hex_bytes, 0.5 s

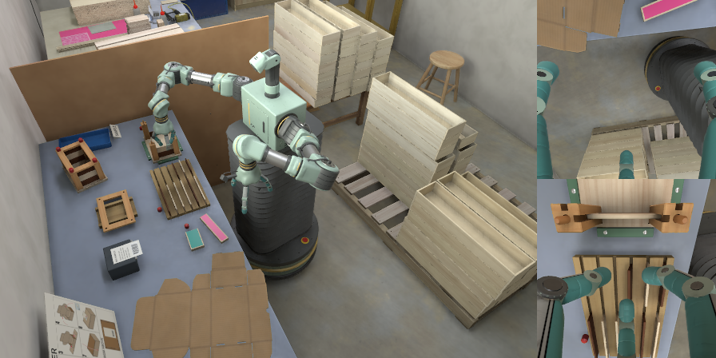R -503 1303 1512, -4 100 1, 100 4 -9, 38, tips 0 -27 146, 23 14 147, -23 14 147. L -72 1125 1019, 0 100 0, -76 0 65, 142, tips 0 82 147, 71 -41 147, -71 -41 147. Base. Camera 1444, 0 72 70, 100 0 0

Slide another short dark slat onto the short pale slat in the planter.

57596DA287BE7E737EBC08008008008008008008008008008037F6803800800800000800800800800800800800800800800800800
